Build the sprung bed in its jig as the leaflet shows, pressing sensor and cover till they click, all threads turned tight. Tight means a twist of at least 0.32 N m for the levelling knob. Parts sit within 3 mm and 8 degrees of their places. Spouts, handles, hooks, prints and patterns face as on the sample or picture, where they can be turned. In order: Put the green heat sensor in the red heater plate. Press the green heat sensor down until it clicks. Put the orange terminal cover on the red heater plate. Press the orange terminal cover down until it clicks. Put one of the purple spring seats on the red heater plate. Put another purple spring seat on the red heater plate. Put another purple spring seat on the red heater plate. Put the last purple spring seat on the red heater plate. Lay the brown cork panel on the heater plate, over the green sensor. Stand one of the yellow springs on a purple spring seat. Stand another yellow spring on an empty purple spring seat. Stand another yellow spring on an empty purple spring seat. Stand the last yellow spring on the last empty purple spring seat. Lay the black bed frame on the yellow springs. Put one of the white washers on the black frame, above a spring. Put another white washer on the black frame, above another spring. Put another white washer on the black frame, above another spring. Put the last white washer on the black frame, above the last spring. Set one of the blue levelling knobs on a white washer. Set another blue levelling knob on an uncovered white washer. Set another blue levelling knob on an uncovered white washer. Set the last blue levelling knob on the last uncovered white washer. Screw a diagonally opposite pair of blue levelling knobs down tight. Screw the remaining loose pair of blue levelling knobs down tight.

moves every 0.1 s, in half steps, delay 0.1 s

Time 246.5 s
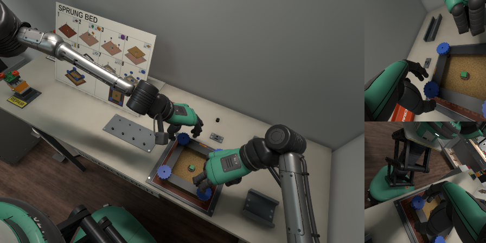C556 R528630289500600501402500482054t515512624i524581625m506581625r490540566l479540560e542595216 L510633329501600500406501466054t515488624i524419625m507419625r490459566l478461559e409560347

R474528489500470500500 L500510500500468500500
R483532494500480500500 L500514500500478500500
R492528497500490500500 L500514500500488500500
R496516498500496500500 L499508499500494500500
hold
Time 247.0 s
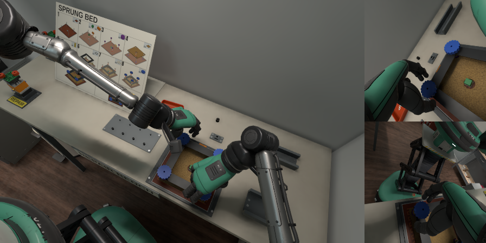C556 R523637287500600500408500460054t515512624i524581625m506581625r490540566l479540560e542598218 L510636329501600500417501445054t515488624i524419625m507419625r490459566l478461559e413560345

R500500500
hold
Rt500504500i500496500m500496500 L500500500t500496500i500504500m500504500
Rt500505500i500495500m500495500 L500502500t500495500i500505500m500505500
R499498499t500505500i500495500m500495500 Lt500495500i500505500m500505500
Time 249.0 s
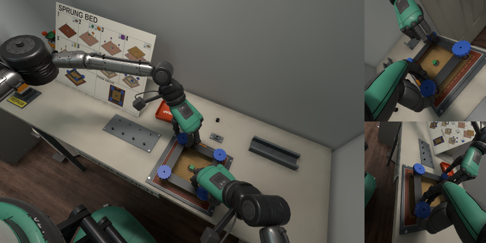C556 R523638287500600500449500586035t515521624i524571625m506571625r490540559l479540554e538593185 L509637329500600500434500575035t516479624i524429626m507429626r490460560l479460554e411584351

R499500499500582500500t502512498l500500498 L499500501500584500500t500488497i499507498m500507497r500500498l500500498
R499498499501570499500t501505499i500497499m500497499l500500499 L499500501500570500500t500495499i500503499m500503499r500500499l500500499
R500498500501554499500t500499500i500501500m500501500r500499501l500499501 L499500501500552500500t500501500i500499500m500499500r500500502l500500501
R500498500500524500500t500499500 Lt500501500r500500502l500500502
R500498500499492499500t500498500i500501500m500502500 L499500501500492500500t500502500i500499500m500499500
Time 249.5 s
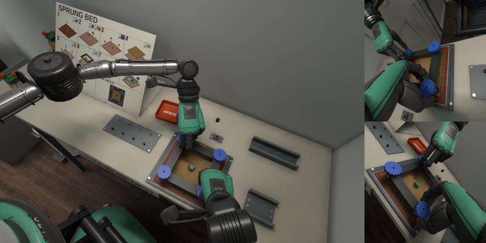C556 R523638287500600501507499600037t515520624i524573625m506572625r491540558l478540553e536590178 L509637329500600499489501599037t516480624i524427626m506427626r490459559l478460553e429588342

R500500500499460499500t500498500i500502500m500502500 L499500501501458501500t500502500i500498500m500498500e458492528
R499500501500434500500t500496500i500504500m500504500 L499500501503434500500t500504500i500496500m500496500
R500500500500420500500t500495500i499506500m500506500r500500503l500500503 L500498500501420499500t500505500i499493500m500494500r500500502l501501502
R500500500500416500500 L500498500499416499500i499495500r500501503l501501504e424480535
R500500500500416500500i500502500l500500503e518512549 L499498499499416499500i500498500
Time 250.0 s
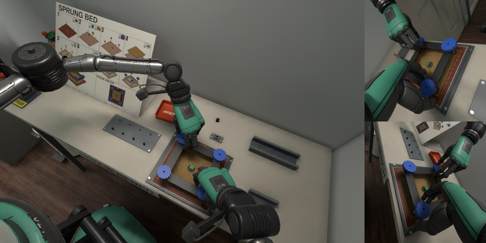C556 R523638287500600500459500591048t515515624i524578626m506578625r491540560l478540555e537591181 L509637329500600501443499582048t516484624i524421626m507422626r490460561l479461555e418587348

R500498500500416500500r500500502l500500503 L499498499500416500500r500500502l500500503
R500498500500418500500r500500502l500500502 L500498497500418500500r500500502
R500498500500418500500 L501498499500420500500r500500502l500500502e476432498
R500500500500420500500r500500502l501500501 L499500499500420500500t499500500r500500502
R500500500500424500500r499501503l501499502e505508541 L499498499500422500500e502444487
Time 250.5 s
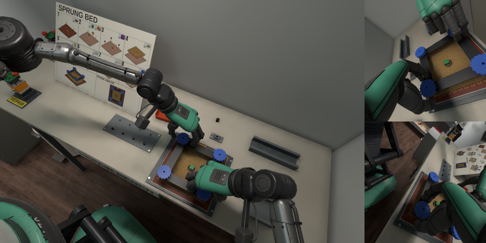C556 R523637287500600501408500538050t515514624i524579626m506580625r491540563l478540558e541595196 L509637329500600500402500522050t516486624i524420626m507420626r490460565l479461559e406574352

R500500500500424500500t500502500i500499500m500499500e504500534 L500500497500422500500t500499500i500501500m500502499e512476492
R501500501499420499500t501506500i499497500m500497500r500501500l500499500e501508578 L501498499501418499500t500494500i500503500m500504499l500500499
R500500503496424498500t500504500i500495500m500495500r500500501 L501498501501424499500t500496500i500505500m500505500l501500500
R499500501497440500500t500504500i500494500m500495500 L501496501501440499500t500495500i500506500m500505500l501500500
R500500500499468499500t500504500i500494500m500495500 L500500500500466500500t500496500i500506500m500505500
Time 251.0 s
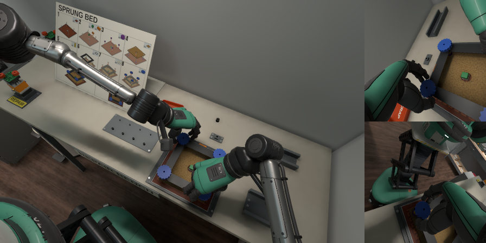C556 R523638287500600500404500470042t515518624i524576626m506576625r490540566l479538559e542597214 L509637329500600500411500455042t515482624i524424626m506425625r490460566l479461559e410565348

R500498500500500500500i500494500m500495500l500501500 L501498499500498500500i500506500m500505500
R500498500500530500500t500504500i500499500m500495500 L501500499500530500500t500501500i500506500m500505500
R500500500500560500500t500502499i500497499m500498499r500500499 L500500500500558500500t501498500i500502500m500501500
R500500500500576500500t501508498i499495498m500496498r500500497l501500499e503492432 L499500499499576501500t501491499i499503499m500502499r500500499l500500499
R499500499500580500500t501513497i499492498m500494497l501500497 L499500499499580501500t501485497i499506498m500504498r500500497l500500497
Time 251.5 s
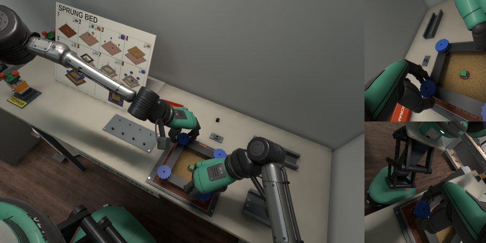C556 R523638287500600500400500491037t515520624i524572625m507572626r490540566l478539559e542598213 L509637329500600500404500473038t515481625i524429626m506429626r491460566l479461560e409567349

R500498500501578499500t501514498r500500497 L500500500499578499500t501485497i499508498m500506498
R500498500501578499500m499494499r500500497l501500497 L499500501499578499500t501485497i499509498m500507498r500500497l501500497
R500498500500580500500t501511498i499494499m499495499r500500497 L499498501499580499500r500500497l501500497
R500498500500580500500t501509498i499495499r500500497l500500498 L500500500500582500500t500485497
R500498500500582500500r500500497l500500498 L500500500500584500500r499500497l500500498e540546490
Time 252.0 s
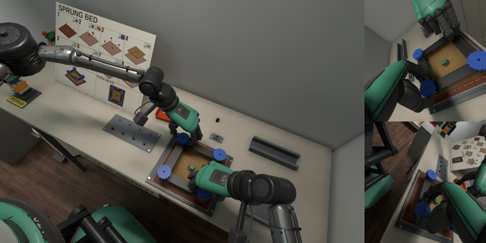C556 R523638287500600500420500560035t515521624i524571625m506572625r490540561l479539555e541595194 L509637329500600500410500544035t515479624i524429625m507429625r491460561l480461555e406578352

R500498500503584500500l500500498 L500500500499586499500
R501500499503584500500r500501497l500501498 L500500500499586499500r500499497l500500498
R500500500500584500500l500501498 L500500500501584499500
R500498500500580500500t501507499i499496499m500496499r500500499l500500499 L499500501501580499500t500490498i499506499m500505499r500499499e574504462
R500498500501564501500t500502500i500499500m500499500r500499501l500499501 L499500501500564500500t500497500i500502500m500502500r500500501l500500501
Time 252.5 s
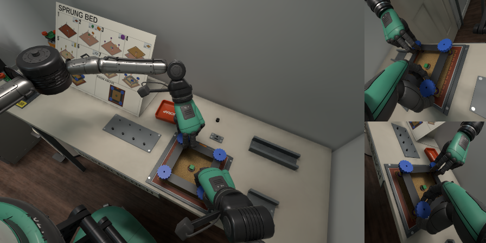C556 R523638287500600500483500598036t515521624i524571625m506572625r490541557l479540552e536591180 L509638329501600500466500594035t515479624i524429625m507429625r491460557l479461552e420588347

R500498500501542501500t500499500i500501500m500501500 L500498500500542500500t500501500i500499500m500499500
R500498500500512500500t500499500i500502500m500502500r500500501 L500500500500510500500t500501500i500499500r500501501
R500500500499480499500t500498500i500502500m500502500 L499500501501480501500t500502500i500498500m500498500
R500500500499448499500t500497500i500502500m500503500 L500500503501448501500t500502500i500497500m500497500
R500500500500426500500t500495500i500505500m500505500r500500502l501500501e506498516 L501500501500426500500t500505500i500493500m500493500r499500502l500500501e429490541
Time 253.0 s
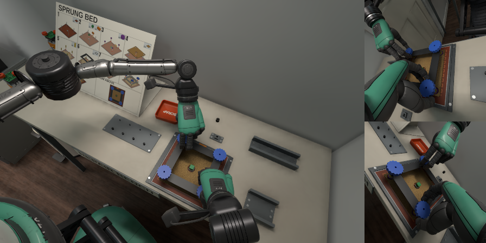C556 R523638287500600500496500600040t515519624i524574625m506574625r490540559l478539553e536590178 L509638329500600500478500598040t515481624i524427626m507426625r491461559l479461553e427588343

R500500500499418501500l500500503 L500498500500418500500m500495500r499500504l500500502
R500498500500416500500r500501504l500500503 L497498500501416499500r500500503
R497500500501416501500r500501504 L499500499501416499500r500500502l500500502e437466523
R500498500501416501500i500501500l500500502 L499498499499416499500r500500502
R500498500500418500500r500500502 L499498499499418499500r500500502l500500502e464442506
